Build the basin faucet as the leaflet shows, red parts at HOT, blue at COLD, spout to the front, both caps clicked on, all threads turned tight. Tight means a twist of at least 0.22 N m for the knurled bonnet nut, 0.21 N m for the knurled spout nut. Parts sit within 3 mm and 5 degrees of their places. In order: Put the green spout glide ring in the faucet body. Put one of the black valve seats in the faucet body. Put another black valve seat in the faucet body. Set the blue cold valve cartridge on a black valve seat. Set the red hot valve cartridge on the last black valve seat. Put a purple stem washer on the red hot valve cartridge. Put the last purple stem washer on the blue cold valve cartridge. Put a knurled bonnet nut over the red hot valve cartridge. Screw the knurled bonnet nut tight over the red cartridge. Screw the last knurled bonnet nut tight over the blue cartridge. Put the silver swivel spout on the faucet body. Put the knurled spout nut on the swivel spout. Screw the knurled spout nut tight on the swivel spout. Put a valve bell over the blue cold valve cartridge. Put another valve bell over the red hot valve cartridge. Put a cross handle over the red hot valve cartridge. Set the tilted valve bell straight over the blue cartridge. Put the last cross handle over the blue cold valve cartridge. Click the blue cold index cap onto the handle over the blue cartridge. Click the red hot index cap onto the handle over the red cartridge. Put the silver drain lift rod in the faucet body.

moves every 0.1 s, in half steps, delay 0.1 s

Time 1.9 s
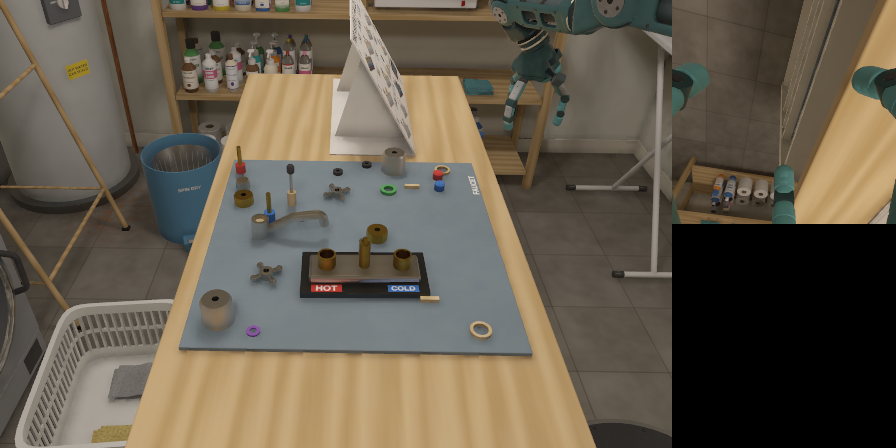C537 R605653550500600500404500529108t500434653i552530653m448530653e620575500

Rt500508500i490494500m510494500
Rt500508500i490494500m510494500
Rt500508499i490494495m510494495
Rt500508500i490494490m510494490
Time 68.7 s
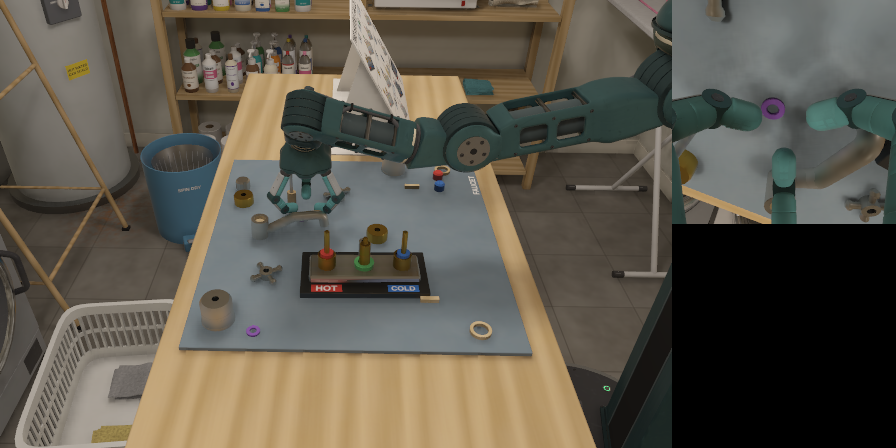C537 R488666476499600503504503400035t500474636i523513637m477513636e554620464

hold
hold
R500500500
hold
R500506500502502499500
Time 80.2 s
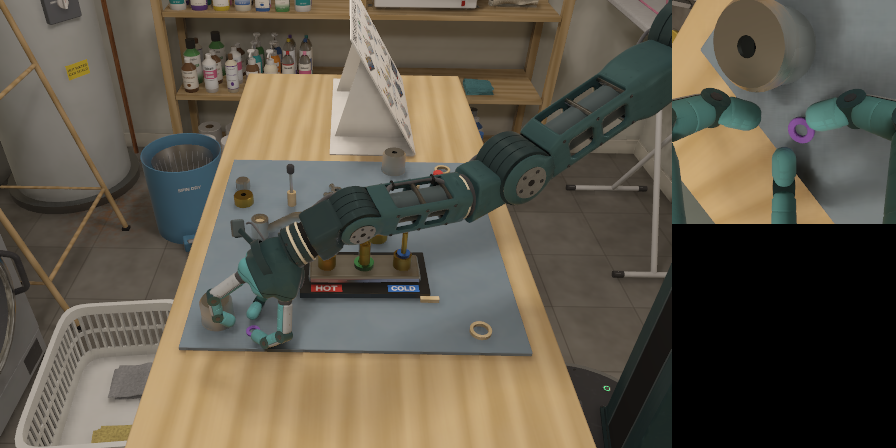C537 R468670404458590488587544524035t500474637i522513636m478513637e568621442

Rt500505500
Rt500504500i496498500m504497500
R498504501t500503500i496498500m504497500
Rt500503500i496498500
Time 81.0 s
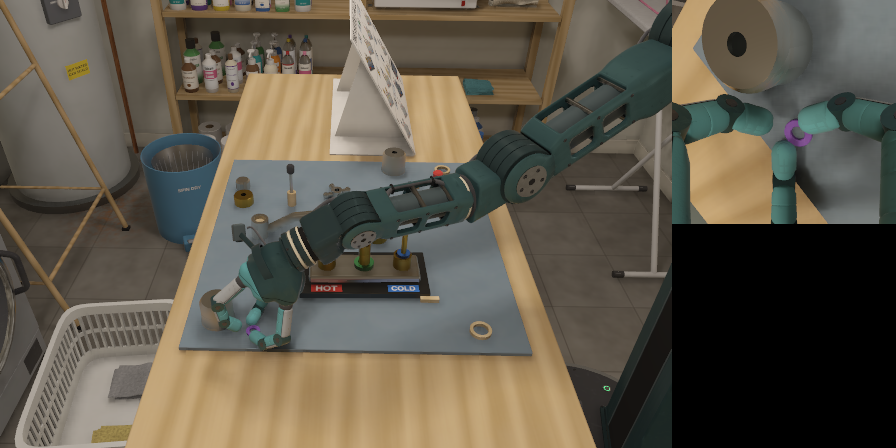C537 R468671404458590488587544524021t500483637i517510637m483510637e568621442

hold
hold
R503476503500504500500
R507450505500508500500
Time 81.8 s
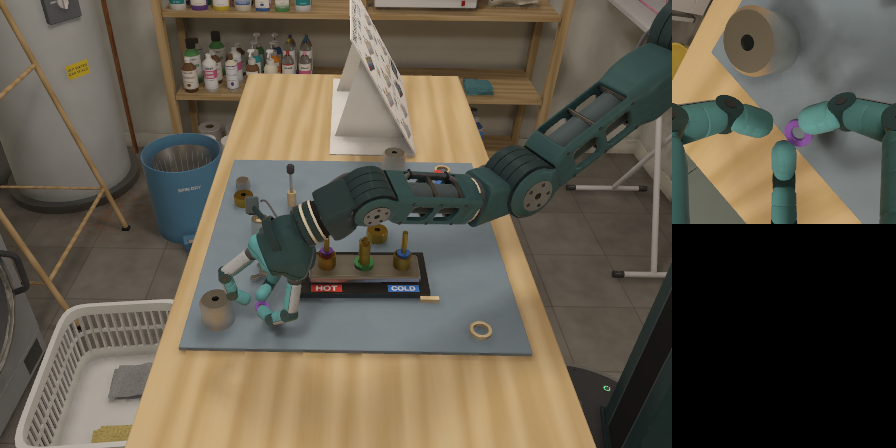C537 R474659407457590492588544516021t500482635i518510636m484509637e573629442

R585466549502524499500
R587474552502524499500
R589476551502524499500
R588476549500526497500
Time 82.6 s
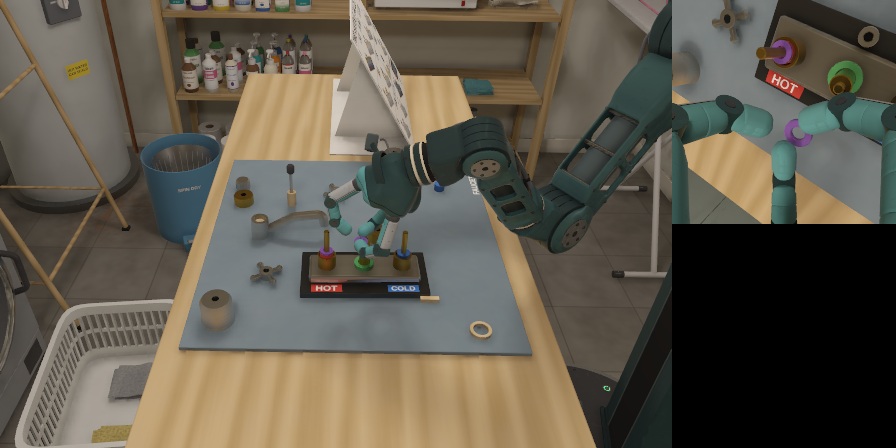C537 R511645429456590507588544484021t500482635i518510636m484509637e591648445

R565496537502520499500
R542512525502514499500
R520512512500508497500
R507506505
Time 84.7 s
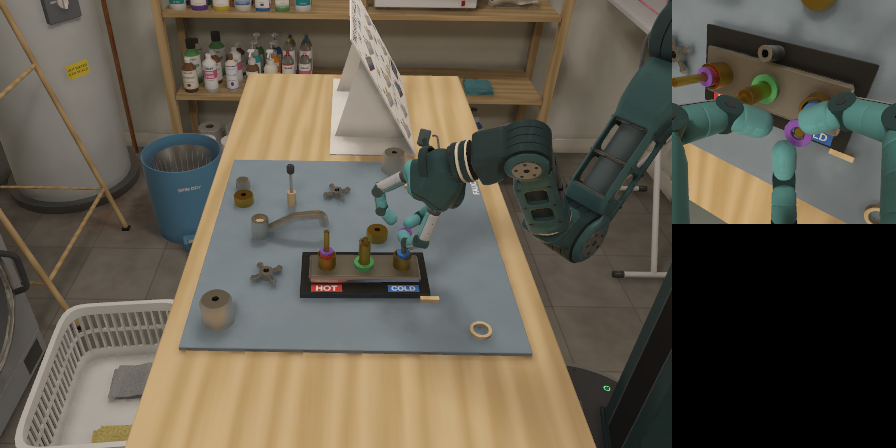C537 R526648437459590514585544470021t500482635i518510636m484509637e600655448

R500538500
R501536502
R501524502t500498501i498499498m502499498
R500512500t500495501i501501499m498501499
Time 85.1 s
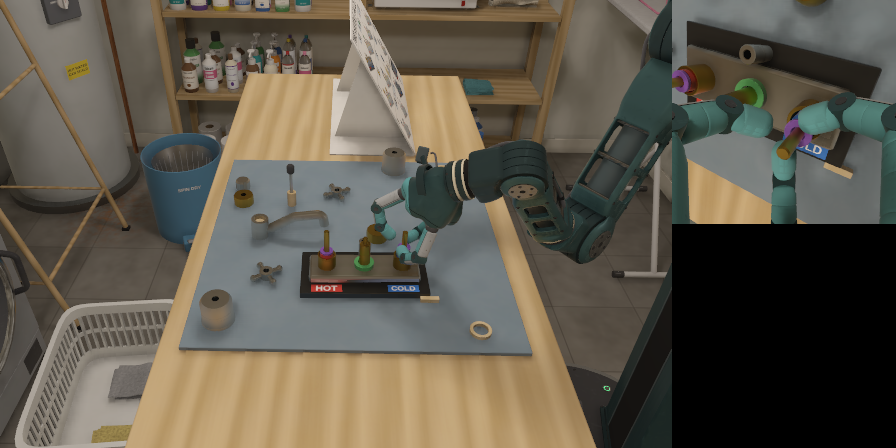C537 R526656437459590514585544470021t500482635i518510636m484509637e605658451

Rt500494502i503502500m495503500
Rt500495501i504502500
Ri503502501
hold
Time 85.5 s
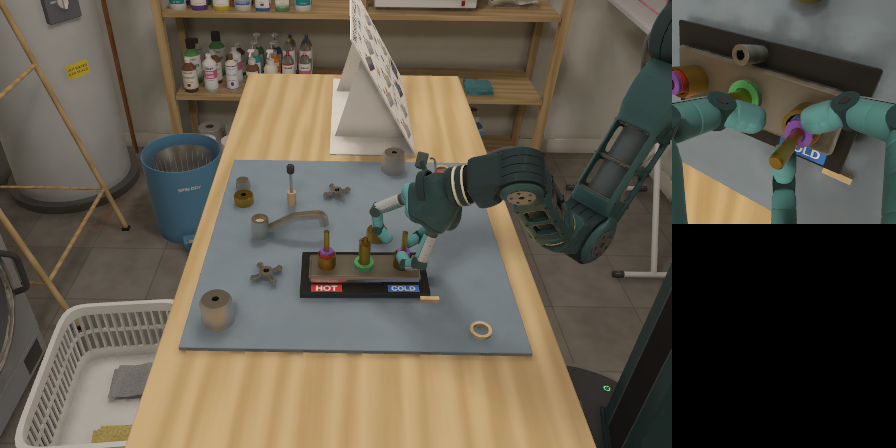C537 R526658437459590514585544470031t500476636i520512636m480512636e605658451

hold
hold
R500474500
R500450500
R500444500
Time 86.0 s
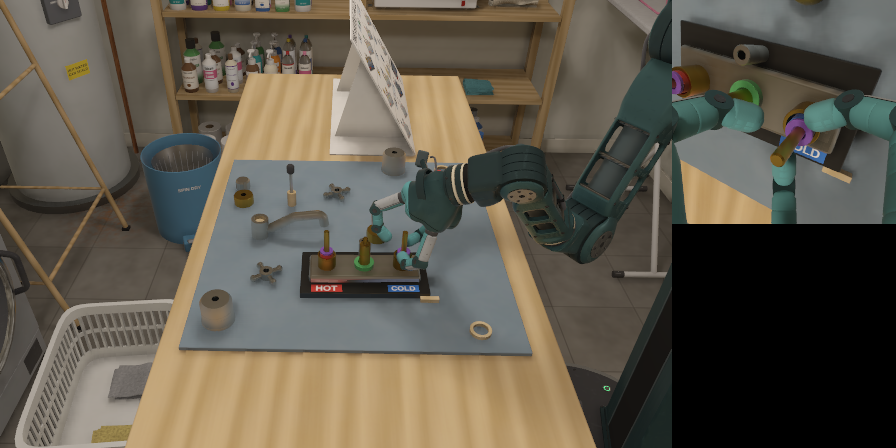C537 R526656437459590514585544470032t500476636i521512636m479512637e604657451

R500450500
R500470500
hold
R501498502
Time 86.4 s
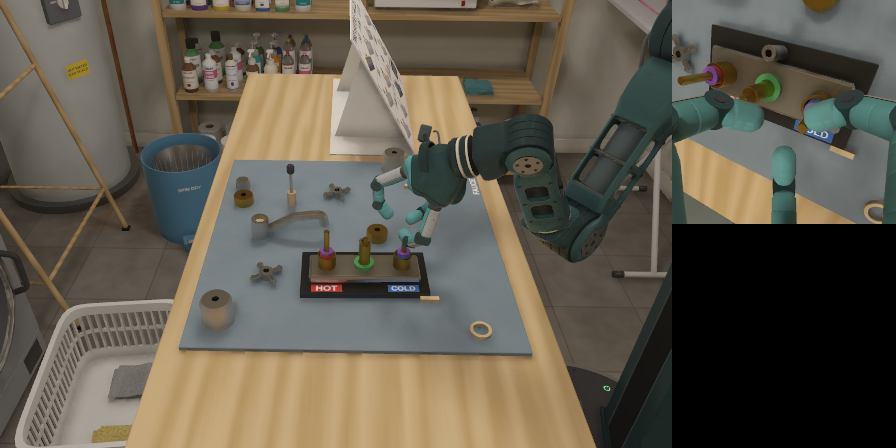C537 R526646437459590514585544470032t500476636i521512636m479512637e599654447

hold
R500500500
Rt500493506i506503506m494503506
Rt500478514i522513515m478513515
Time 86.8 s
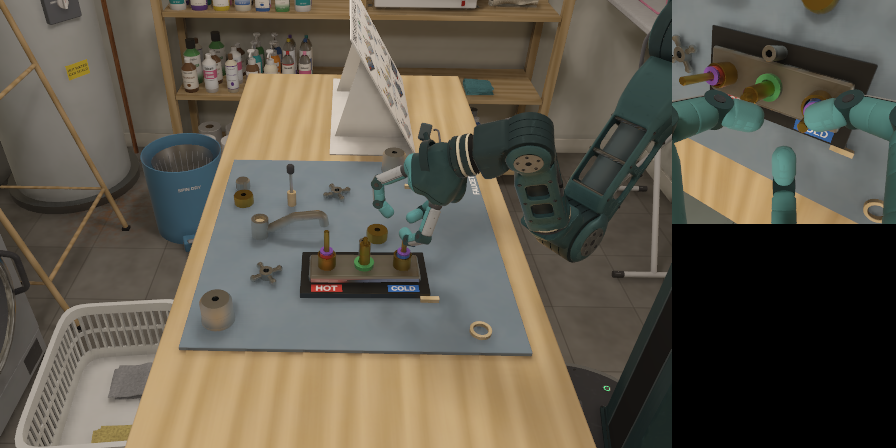C537 R526645437459590514585544470033t500476636i521512637m479512637e599653447

Rt500457517i535520517m465520517
Rt500453511i541524510m459524510
Rt500463502i531518502m468518502
Rt500480498i519511498m481511498
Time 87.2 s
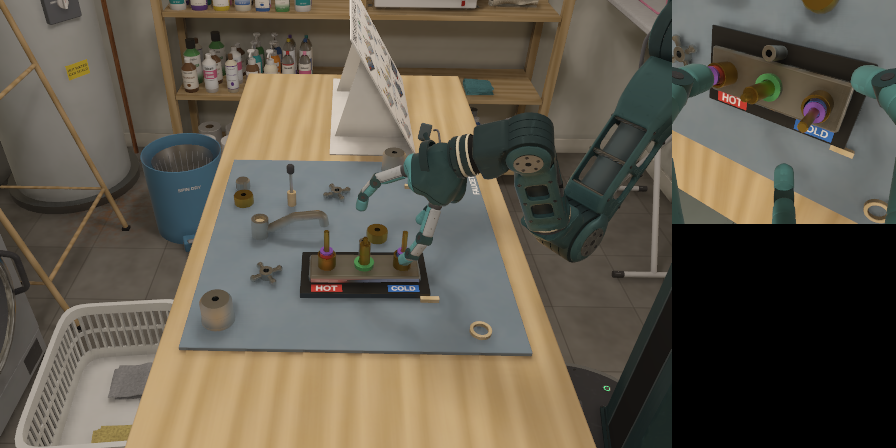C537 R526645437459590514585544470123t500429655i560535655m440535655e599653447

hold
Rt500497499
hold
hold
R500474500
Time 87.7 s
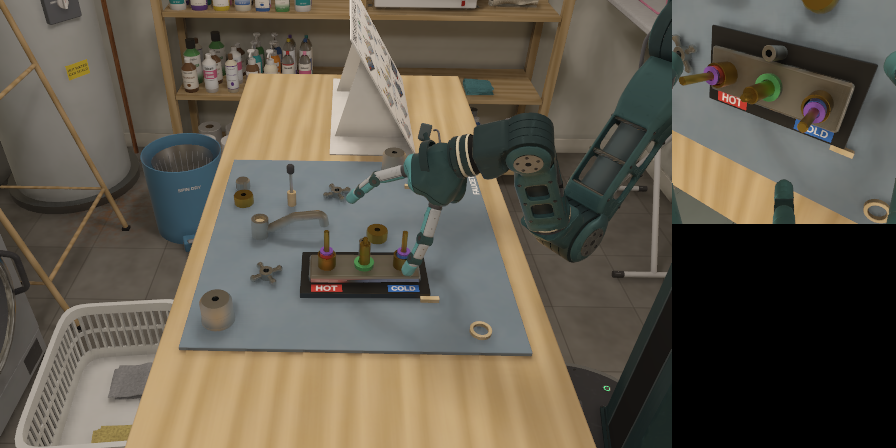C537 R526645437459590514585544470148t500416652i572542653m428542653e599653447

R495450504
R478454526500504500500
R457472551500506500500t500504500i498499500m502499500
R435488562500506500500t500510500i493496500m507496500
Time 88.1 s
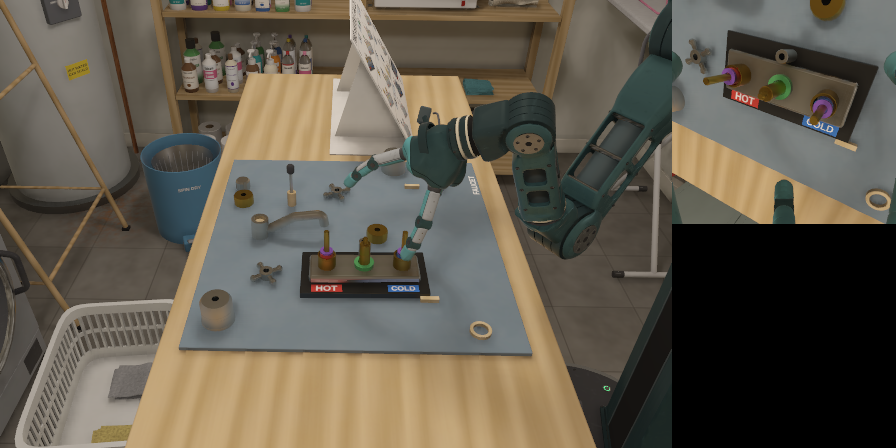C537 R525638440459590515584544469148t500416652i572542653m428542653e593649445

R417500566501506502500t500513500i490494500m510494500
R412504566501504502500t500511500i491495499m509495499
R410504564500504500500t500507500i491495499m509495499
R410504564t500505500i490494500m509495500
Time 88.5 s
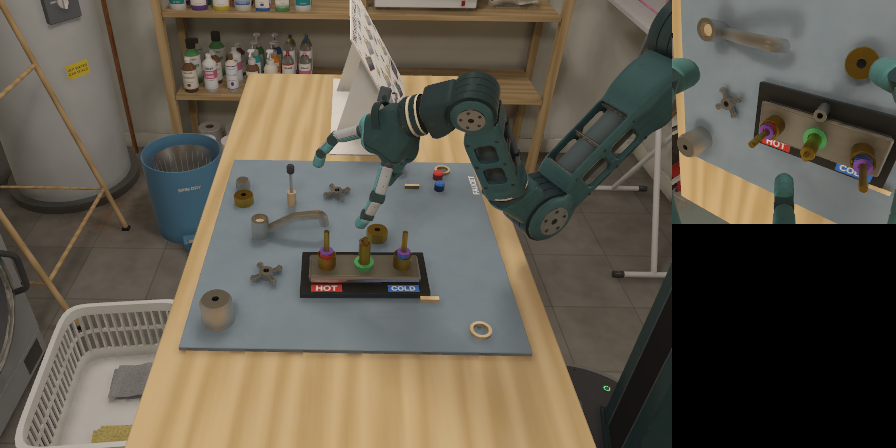C537 R508637454460590517583544466127t500429652i563536653m437536653e583645452

R409506565t500504500i489494500m510494500
R409506565500500503500t500505500i489494500m511494500
R409504565t500507500i490494500m510494500
R410506564t500508500i489494500m510494500
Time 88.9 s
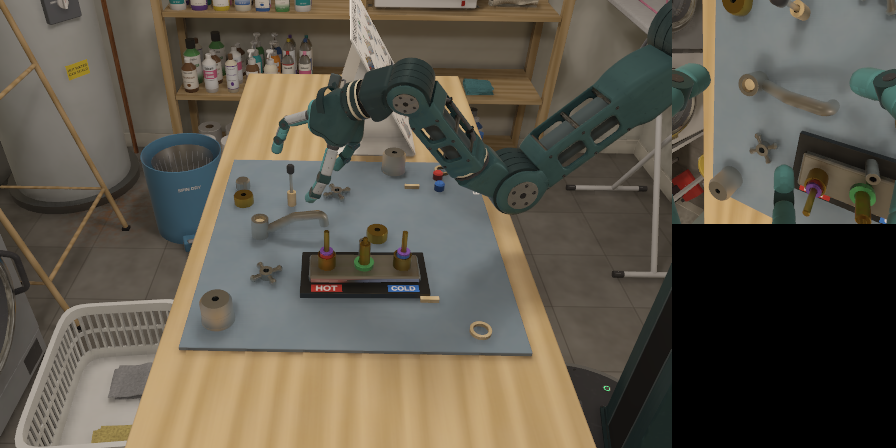C537 R486638470461590518583543465102t500436653i549528652m450529652e571635463

R410512564t500509500i489494500m510494500
R413524562500496503500t500508500i490494500m510494500
R418538561t500509500i490494500m510494500
R429558549500494503500t500509500i496498500m504497500
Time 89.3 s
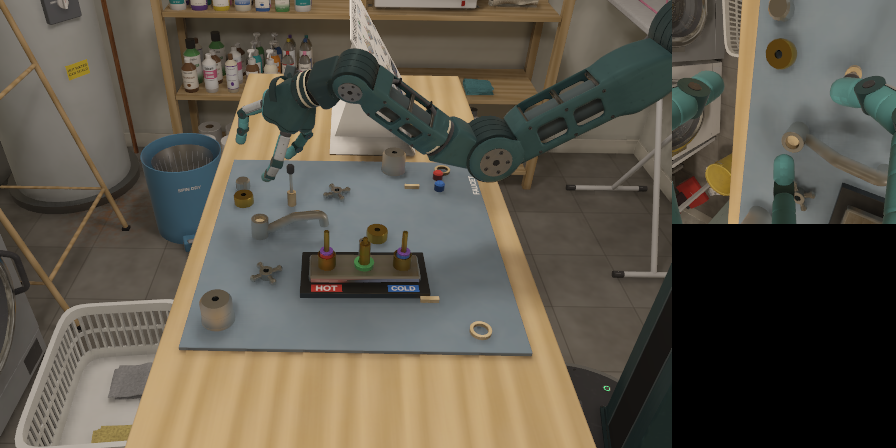C537 R469641482460590517583543465080t500445653i538522652m460523652e565627469

R441572536501492502500t500512500i496498500m504497500
R457568520501494502500t500512500m503498500
R471554509500496503500t500501499i496498499m504498499
R486530499500496503500t500503499i492495498m509495498
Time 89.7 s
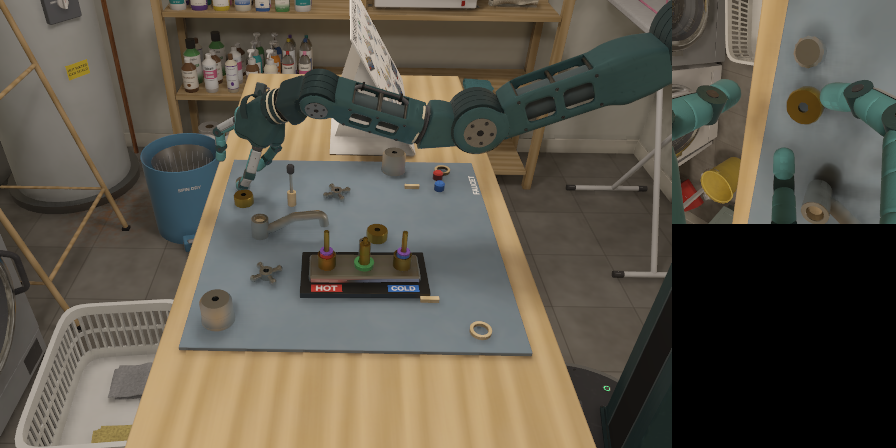C537 R456655492460590516585543469062t500458653i533519652m466519653e559618475

R497510497t500504500i499500500m501500500
Rt500505500i498499500m502499500
Rt500500501i503502501m497502501
R500500500t500500501i501501500m499500500
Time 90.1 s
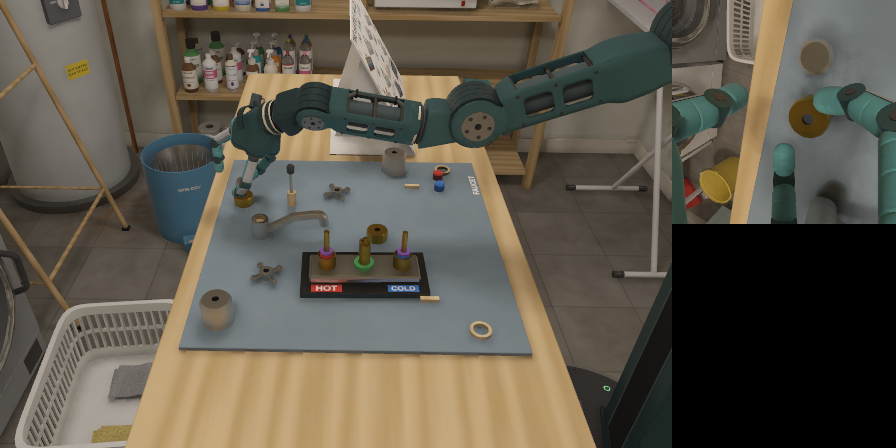C537 R454659491459590515585544470053t500463652i529517652m471517652e559616475

Rt500501500i502501500m498501500
R500504500
R500510497i501501501
R499516496
R500522497
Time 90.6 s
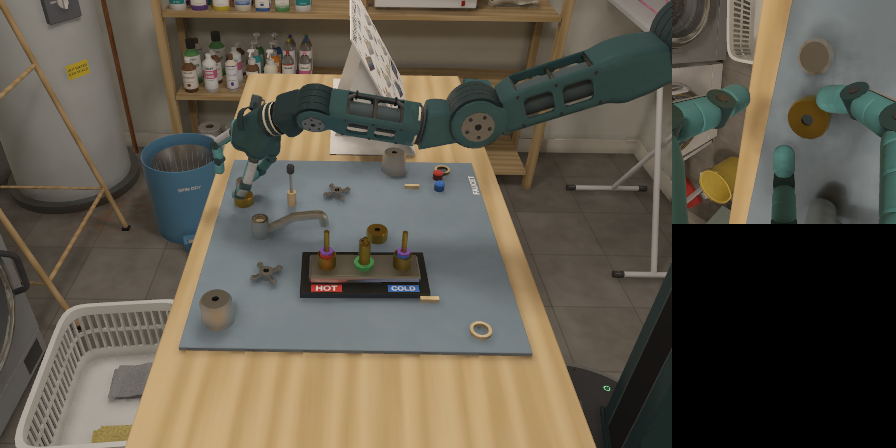C537 R454660491459590515585544470056t500463652i531518652m469518652e559616475

R499524498
R500526500
R500518500t500505500i495497499m503498500
R500510500
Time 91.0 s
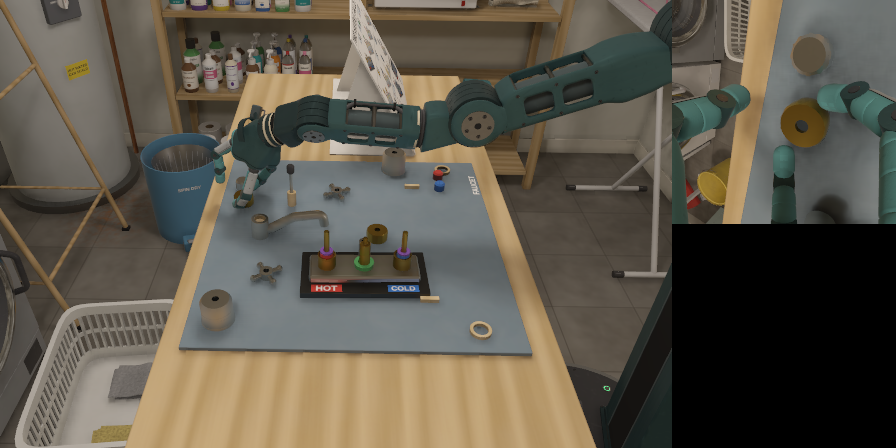C537 R454665491459590515585544470056t500463652i532518653m469518652e558616475

R500502500m503498500
Rt500505500i496498500m503498500
Ri496498500m503498500
Rt500504500m503498500
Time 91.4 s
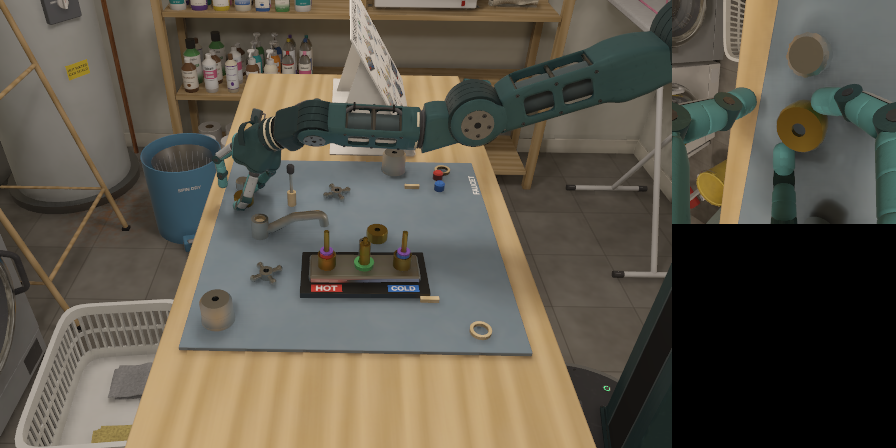C537 R454666491459590515585544470046t500469652i527516652m472516652e558615475

Rt500500501i499500500m500500501
Rt500503499i495497498m505497499
Rt500507497i489494496m510494496
R500496500t500512495i483490493m516491493
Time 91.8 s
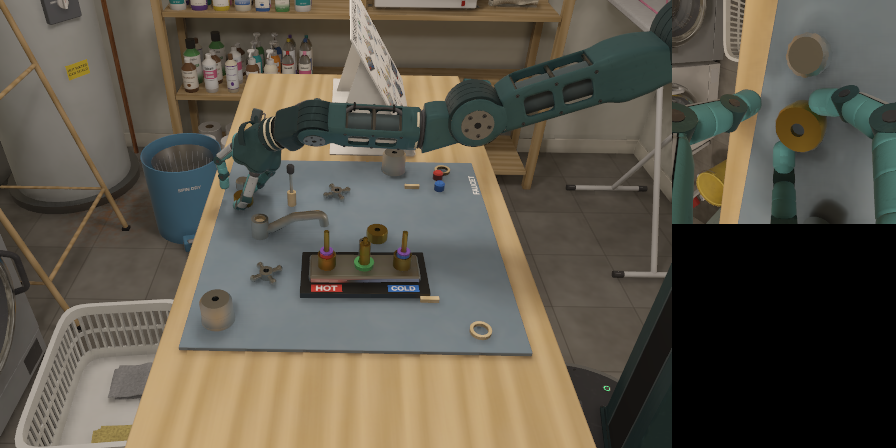C537 R454666491459590515585544470041t500473652i525515652m473515653e558616475

R500484500m516491493e500490500
R500468500e500472500
R500454500t500490504i500500501m502499501e500464500
R503450500e503466500
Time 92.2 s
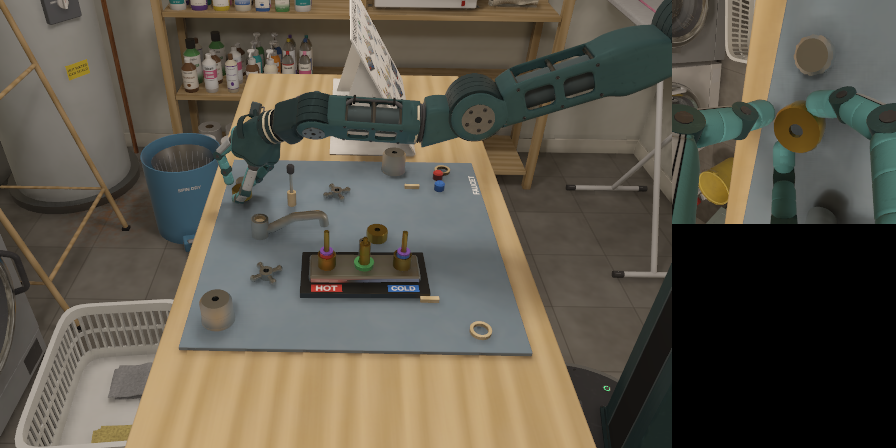C537 R454661491459590515585544470032t500483648i524514652m474515652e558613475

R503454500m503498501e503462500
R500454500t500497501e500456500
R500458500i497498499m505497499e500456500
R500458500e500458500
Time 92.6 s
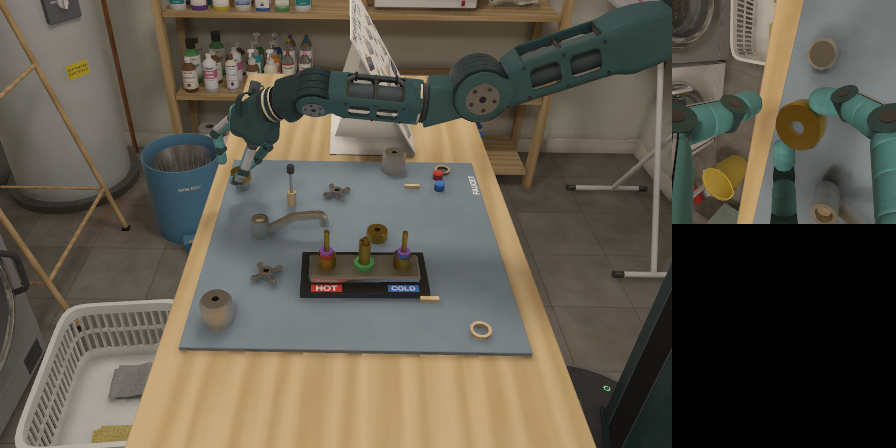C537 R454651491459590515585544470042t500473652i526515654m474515654e559604475

R500460500m505497498e500460500
R500462500i496498498e500462500
R500472500i495497498m505497498e500460500
Rm505497498e500472500
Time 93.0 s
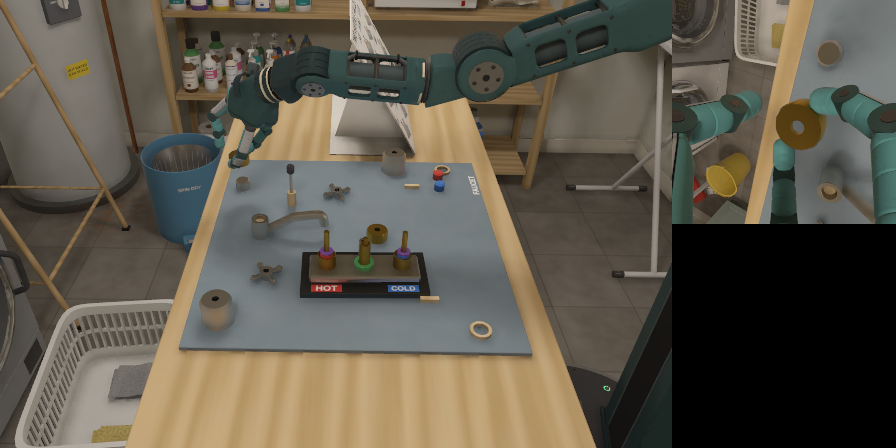C537 R454642491459590515585544470041t500473652i526515653m475514653e558595475

Ri494497498
Rm506497497
Ri493496497
hold
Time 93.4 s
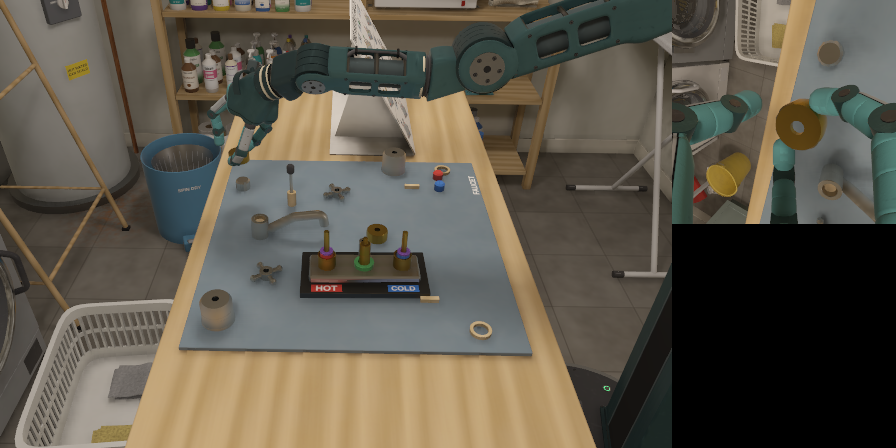C537 R454642491459590515585544470041t500473652i526515653m475514653e558592475

Ri492496497
R508492491
R521482472500496500500m507496497
R539482447500492500500i492495497
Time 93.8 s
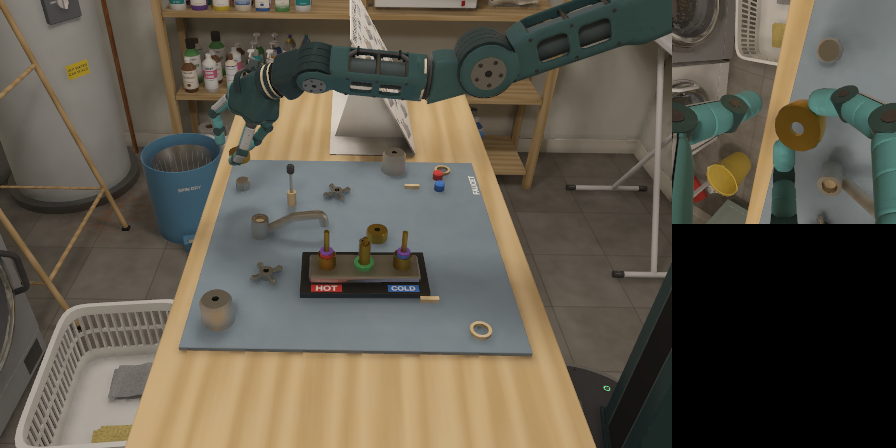C537 R455641490459590515585544470041t500473652i525515653m475515653e559594475

R556486427500488500500
R564490418500488500500m508496498
R566492417500486500500i491495497
R565494415500484500500
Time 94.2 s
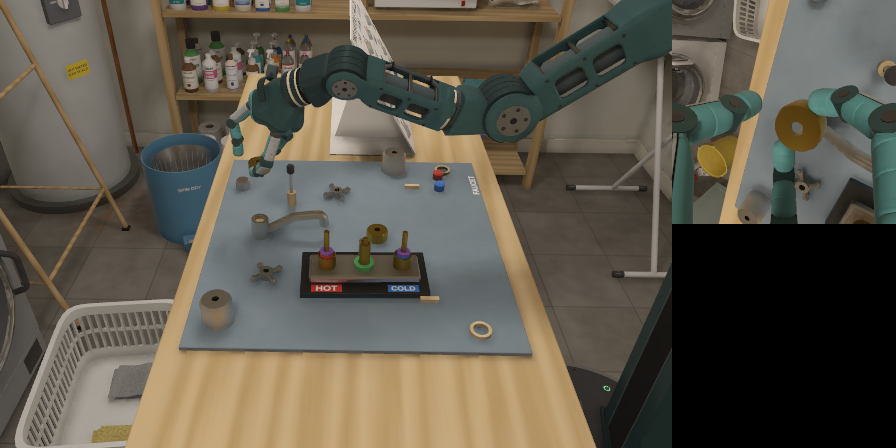C537 R467638473457590511587544478040t500473652i525515653m475515652e569610469

R565494415499484498500i491495497
R565494415499484498500i491495497m509495497
R565494415500484500500i490494497
R563494414500484500500m510494497
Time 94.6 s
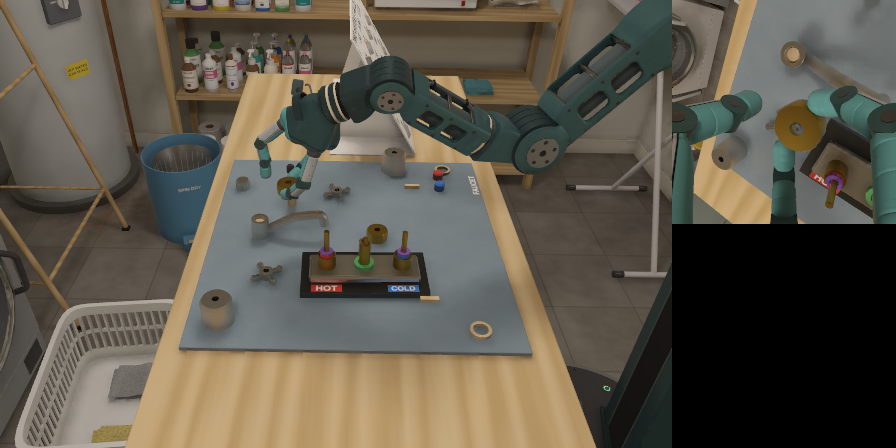C537 R481637455456590505589544489040t500473652i525514653m475515653e580621462

R562494418499484498500
R552504431499486498500
R536516452500488500500
R519518476m511494496
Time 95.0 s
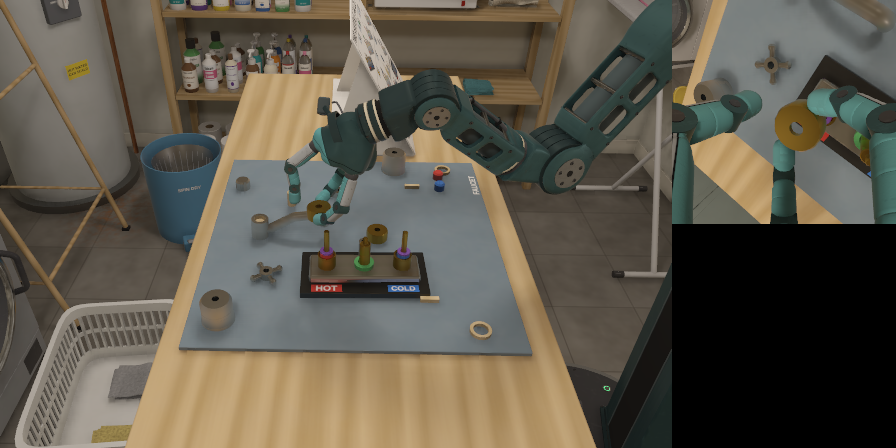C537 R494637438456590500590544499040t500473652i525514653m475515653e588626457

R506510492499498498500i489494496
hold
Rm511493496
hold
